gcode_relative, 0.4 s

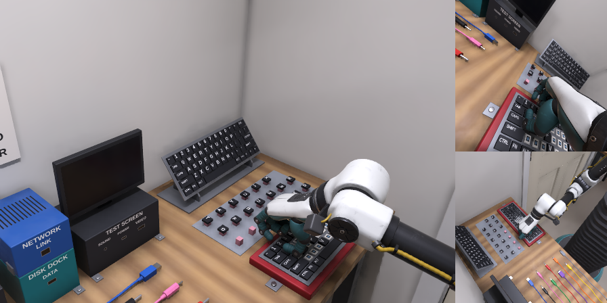R 438 -335 822, 9 -1 -100, 99 -10 9, 12, tips 17 28 106, 17 67 108, 6 43 74, -10 40 66, -22 39 59. Base. Camera 202 226 1360, 47 -73 -49, -82 -56 5

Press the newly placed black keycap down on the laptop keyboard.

G91 G1 X3.7 Y-8.9 Z16.0 A0.2 B0.4 C0.0 S13.3
